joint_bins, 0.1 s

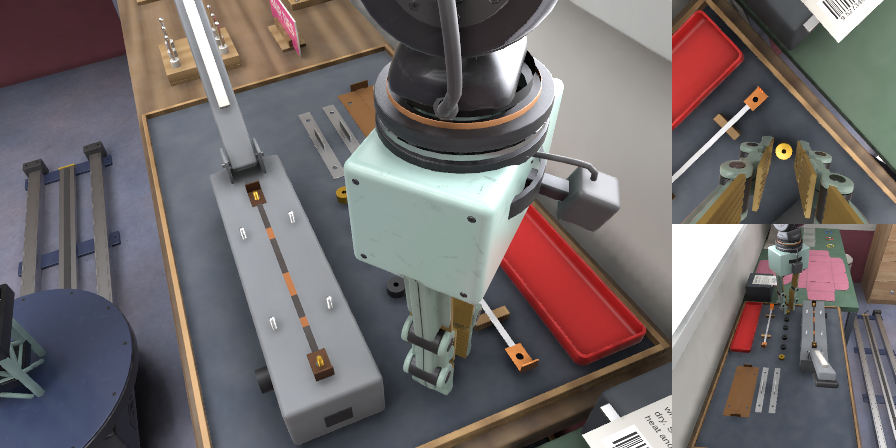R joints 41 54 89 0 37 10, 686 -573 829, 0 0 -100, -78 -63 0, 28. Torso joints 150. Camera 562 -781 1245, 16 67 -72, 94 -34 -11

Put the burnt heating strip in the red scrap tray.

128 126 129 128 129 114 40 128
